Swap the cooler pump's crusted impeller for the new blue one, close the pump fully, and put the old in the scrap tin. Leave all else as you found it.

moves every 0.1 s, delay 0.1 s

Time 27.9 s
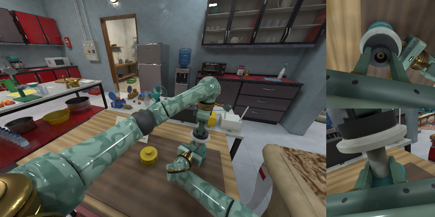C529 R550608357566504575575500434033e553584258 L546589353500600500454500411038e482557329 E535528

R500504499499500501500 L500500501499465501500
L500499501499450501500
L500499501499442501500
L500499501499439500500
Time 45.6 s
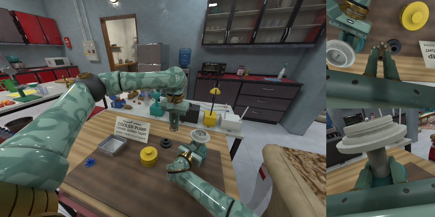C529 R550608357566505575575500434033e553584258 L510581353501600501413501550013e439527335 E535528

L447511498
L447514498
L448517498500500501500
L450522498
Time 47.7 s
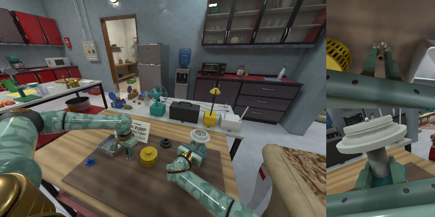C529 R550608357566505575575500434033e553584258 L453628351500600500413500550023e395549317 E535528

L501495500500500500509
L499487500
L495480499
L479481496
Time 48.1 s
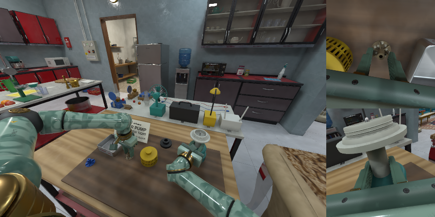C529 R550608357566504575575500434033e553584258 L453626351500600500413499550032e395549316 E535528

L461487494500500500506
L452493493e471506462
Re500499501 L451497492e474509461
L450499492e477510461
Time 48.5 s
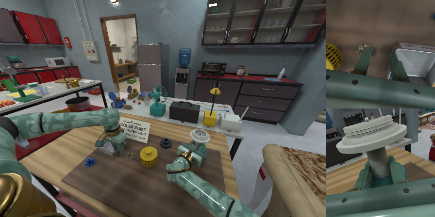C529 R550608357566504575575500434033e554585258 L442620349500600501413500550038e385549304 E535528

L450499492e481508462
L449501492
L452502493
L458504493
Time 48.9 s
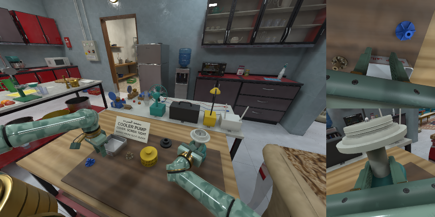C529 R550608357566504575575500434033e553584259 L421619346500600500413500550038e376553288 E535528

L468505495e494506480
L483503498
hold
L500500500
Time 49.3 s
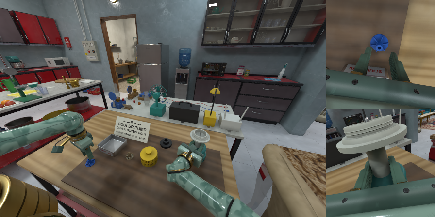C529 R550608357566504575575500434033e553584259 L405621343500600500413500550038e373555279 E535528

hold
L500501500
L502509498
L503517495
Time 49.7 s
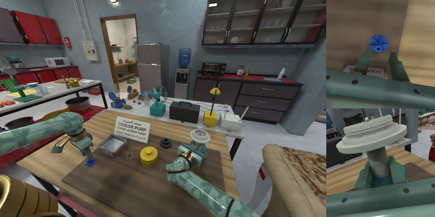C529 R550608357566504575575500434033e553584259 L404621343500600500413500550038e373555279 E535528

L503518496
L501516499
L500509500e501505500
L500503500
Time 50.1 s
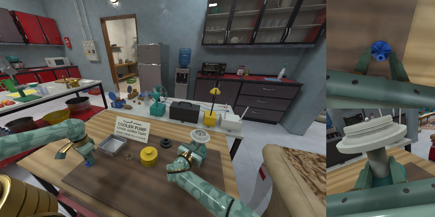C529 R550608357566504575575500434033e553584259 L405628342500600500413500550038e374556280 E535528

hold
hold
L500502500500500500462
hold
L500502500
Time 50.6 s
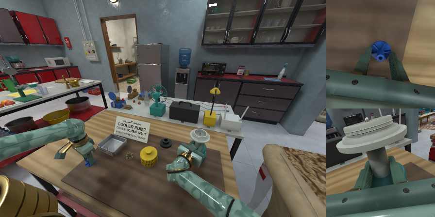C529 R550608357566504575575500434033e553584259 L405628342500600500413500550023e373556279 E535528

hold
L501499500
L502484500
L505465500
L513454500e500492502
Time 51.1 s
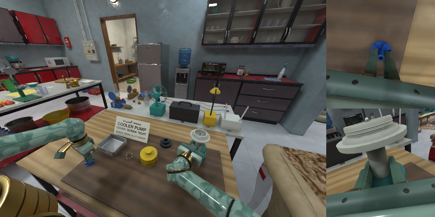C529 R550608356566504575575500434033e553584258 L405626342500600500413499550013e373555279 E535528

L522452502
L532455503499500499500
L540461503
L546467504
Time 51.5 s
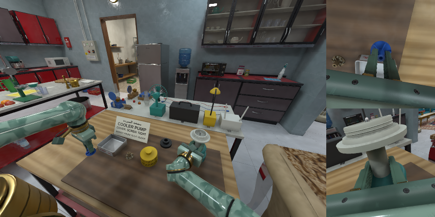C529 R550608357566504575575500434033e553584259 L412608342500600501413499550013e374551282 E535528

L550472504
L553477504
L553481505
L554484505
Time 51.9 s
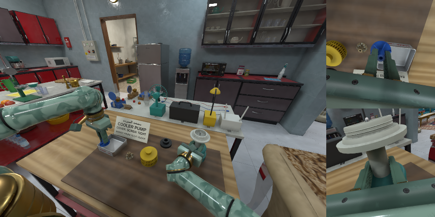C529 R550608357566504575575500434033e553584259 L434594344500600500413500550013e380546297 E535528

L555486505
L555489505
L555491505500500500500e538493538
L556492505
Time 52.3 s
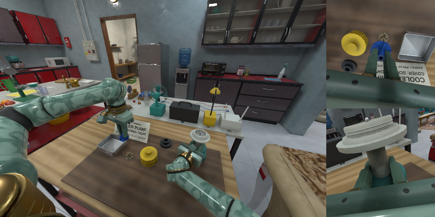C529 R550608356566504575575500434033e553584259 L458588346500600500413500550013e394545315 E535528

L556492505
L556495505
L555496505500500499500
L555497505
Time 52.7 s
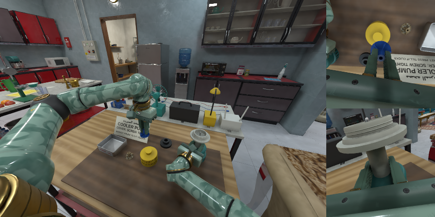C529 R550608356566504575575500434033e553584259 L482585348499600500413499550013e414542329 E535528

L556498506
L556499506
L556499506
L555500506
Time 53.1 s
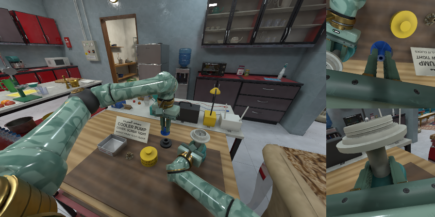C529 R550608356566504575575500434033e553584259 L506584350499600500413500549013e436539336 E535528

L556501506
L556501506
L555501506
L548502505
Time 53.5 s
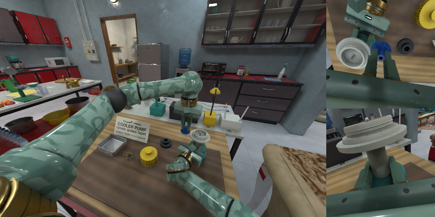C529 R550608356566504575575500434033e553584258 L530584352499600500413500549013e460538336 E535528

L538503504
L521503504
L507502503
hold
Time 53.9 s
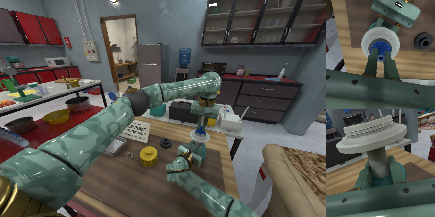C529 R550608357566504575575500434033e552584259 L546585353499600500413499550013e478539331 E535528

hold
hold
hold
L500500502
hold
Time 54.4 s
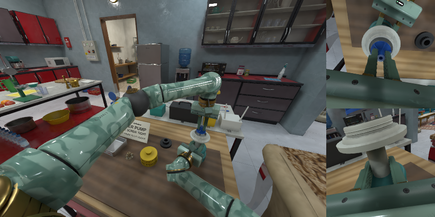C529 R550608356566504575575500434033e553584259 L546585353500600500413500550013e478539332 E535528

hold
hold
L500503500
L500506499
L500508499
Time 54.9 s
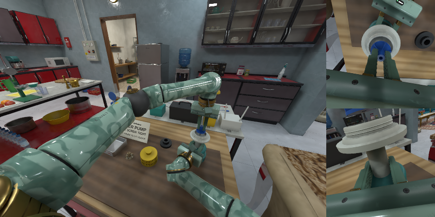C529 R550608357566504575575500434033e553584259 L546586354500600500413500550013e478539332 E535528

L500509500
L500510500
L500512500
L500516500
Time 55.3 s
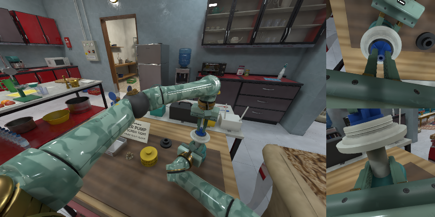C529 R550608357566504575575500434033e553584259 L546589354501600501413500550013e478541332 E535528

L500518500
L500519500
L500518500
L500515500
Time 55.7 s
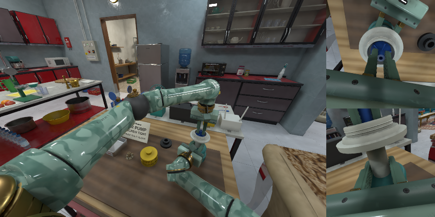C529 R550608357566504575575500434033e553584259 L546592354501600501413500550013e478543332 E535528

hold
hold
L500509500
L500505500
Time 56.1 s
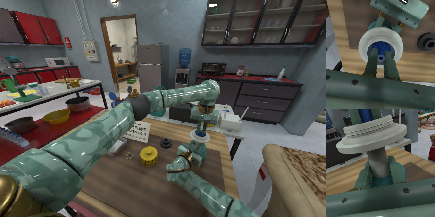C529 R550608357566504575575500434033e553584259 L546592354500600501413499550013e478543332 E535528

L500501500
L500499500499500500500
L500498500
hold
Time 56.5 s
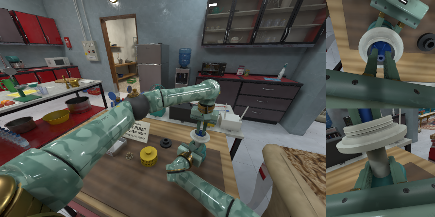C529 R550608356566504575575500434033e553584258 L546592354500600501413499550013e478543332 E535528

hold
L500500500499500500510
L500500500499500500507
hold
L499498500500500500503
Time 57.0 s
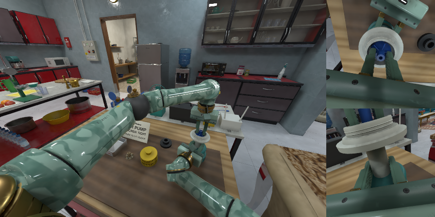C529 R550608357566504575575500434033e553584259 L546592354500600500413500550020e478543332 E535528

L498486501500497500500
L493474503500494500500
L478477510500491500500
L462488518500489500536
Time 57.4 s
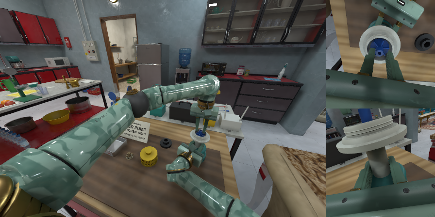C529 R550608356566504575575500434033e553584258 L545588354500600500412500547023e477539332 E535528

L454498522499487500500
L454503523500486500500
L455511522500486500500
L457518521500487500500
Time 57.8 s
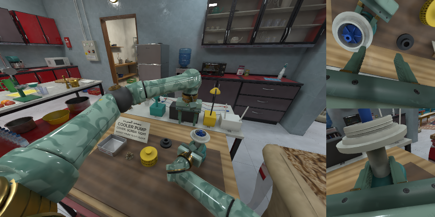C529 R550608356566504575575500434033e553584258 L530584361500600500405500531059e461538336 E535528

L461527519499487501500
L467534516499486501500
L474541513500486500500
L480545510500486500500
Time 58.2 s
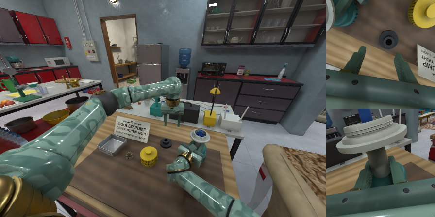C529 R550608356566504575575500434033e553584258 L511595371500600500400500509059e447543337 E535528

L487546507500487500500
L493544504500487500500
L497534502500489500500
L499523501500493500500
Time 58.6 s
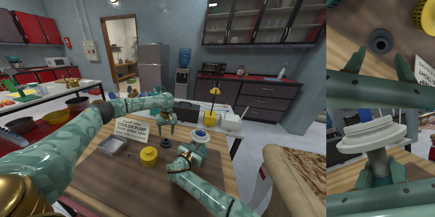C529 R550608356566505575575500434033e553584258 L504612374500600500400500491059e443552337 E535528

L500512500
L500504500501499500500
hold
hold
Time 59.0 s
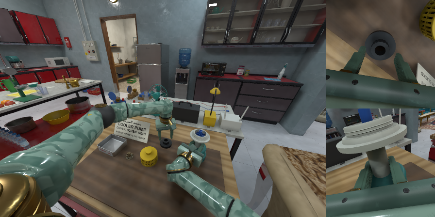C529 R550608356566504575575500434033e553584259 L504621374500600500402500482059e443555337 E535528

hold
hold
hold
L500499500
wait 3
L501510500
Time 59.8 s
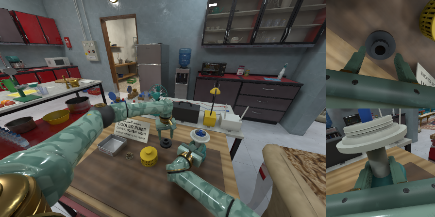C529 R550608356566504575575500434033e553584259 L504620374500600500402500482059e443555337 E535528

L502520500
L501521500
L501514500
L500508500
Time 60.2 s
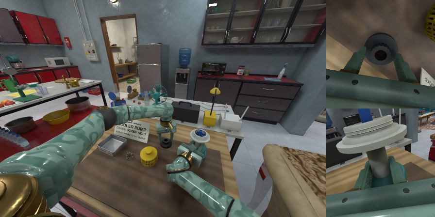C529 R550608356566504575575500434033e553584258 L504626374500600500402500482059e444558337 E535528

hold
hold
L500501500500500500460
L500501500500500500460
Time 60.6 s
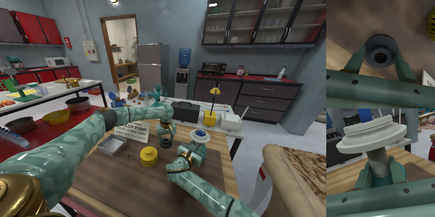C529 R550608357566504575575500434033e553584259 L504628374500600500402500482059e444559337 E535528

L501501500500500499460
L501501500500500499490
L501492500500498500490
L501476500500495500490
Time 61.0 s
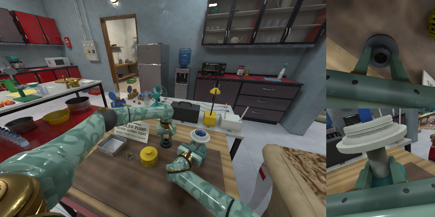C529 R550608357566504575575500434033e553584259 L504628374500600500402500482038e444559337 E535528

L502460499500489499500
L503452498499484500500
L506449497499481500500
L511449495499480500500
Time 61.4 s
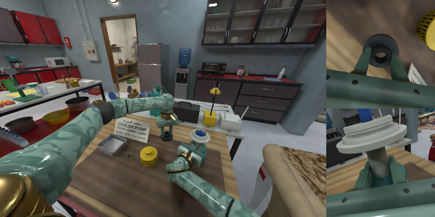C529 R550608357566504575575500434033e553584259 L505613374500600500405500467038e443551337 E535528

L515451492499480500500
L520454490499480501500
L526459487500480501500
L533464484500479500500
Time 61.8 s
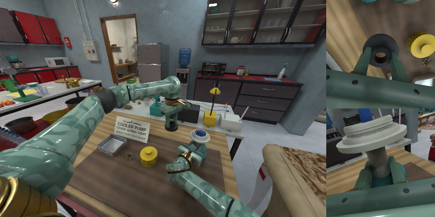C529 R550608357566504575575500434033e553584259 L513590370500600500422500438038e447539337 E535528

L538471481499479500500
L542480479499480500500
L545489478500480500500
L547496477500480500500e542476484
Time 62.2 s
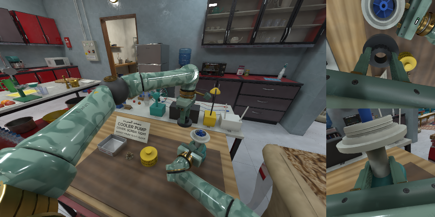C529 R550608356566504575575500434033e553584259 L529579362500600500444500417038e461530335 E535528

L542503480500482500500e540471480
Re499499499 L532509486501487499500e532478481
L519511492500492499500e521490488
L508507497e508496494
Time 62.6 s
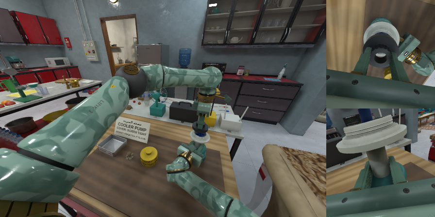C529 R550609357566504575575500434033e552584259 L544581354499600500463500407038e478521327 E535528

L502502500500499499500e502498499
Le499500501
hold
hold
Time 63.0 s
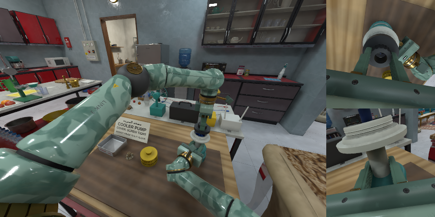C529 R550608357566504575575500434033e553584259 L546582353500600500467500406038e480519326 E535528

L499504500
L498508500
L497511500
L498512500
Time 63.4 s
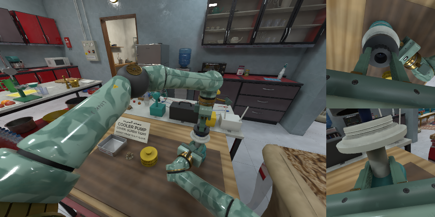C529 R550608357566504575575500434033e553584259 L546585353500600500467500406038e479520326 E535528

L500512500
L500511500
L500507500
hold
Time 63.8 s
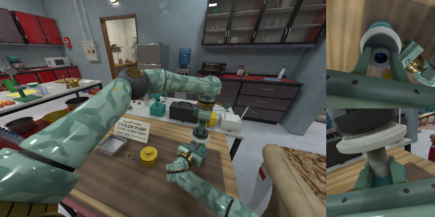C529 R550608357566504575575500434033e553584259 L545589353500600500467500406038e479522327 E535528

hold
L499505500500518500500
L499505500500537500500
L499505500500550500500
L499505500501557500500
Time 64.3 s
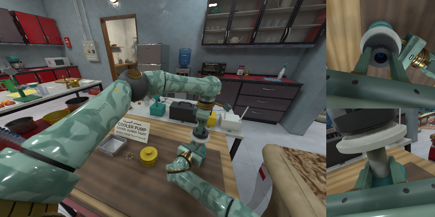C529 R550608357566504575575500434033e553584259 L545589353500600500444500417038e478524328 E535528

L499504500501560500500
L499504500501560500500
L499504500501561499500
L498504500501561499500e496513505
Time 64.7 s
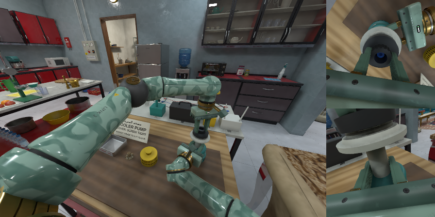C529 R550608357566504575575500434033e553584259 L546589353500600500403500477038e478530330 E535528

L498504500501561499500e496512504
L499504501501561499500
L499504501501561499500
L499504501501561499500
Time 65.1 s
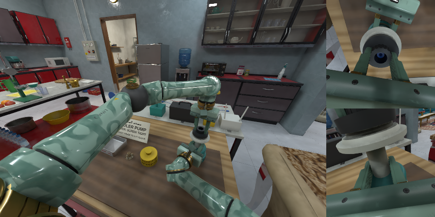C529 R550608357566504575575499434033e553584259 L545589353499600500428500570038e477535331 E535528

L498504501501561499500
L498503501500560499500
L498503501500561499500
L498503501500561499500
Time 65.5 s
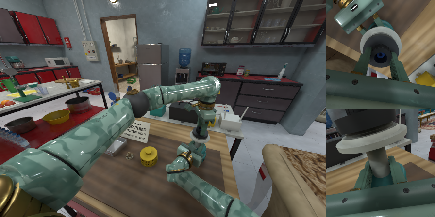C529 R550608357566504575575499434033e553584259 L546589353499600500509500600038e477541332 E535528

L498503501500560499500
L498503501500561499500
L498503501500561499500
L498503501501561499500
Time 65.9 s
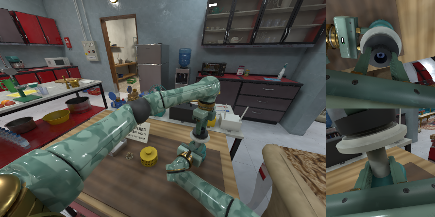C529 R550608357566505575575499434033e553584259 L546589353499600500576500565038e478547332 E535528

L498502501501561499500
L498502502500560499500
L498502502500560499500
L498502501500561499500
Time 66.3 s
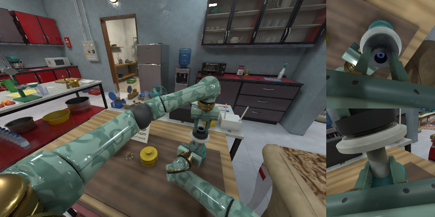C529 R550608357566505575575499434033e553584259 L546589353499600500596501471038e480552331 E535528

L498502501500561499500
L498502501500561499500e500508500
L498502501500561499500e497502501
L499501501500559499500
